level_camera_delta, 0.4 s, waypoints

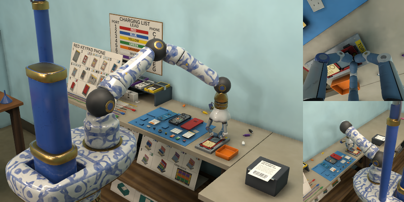R 308 821 1503, 1 100 0, 98 -1 -19, 6, tips 0 -11 133, 9 6 133, -10 6 133. Base. Camera 838, 0 39 92, 100 0 0

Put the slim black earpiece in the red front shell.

R501504503500500500494t500503498i496498497m504498497 B500500500
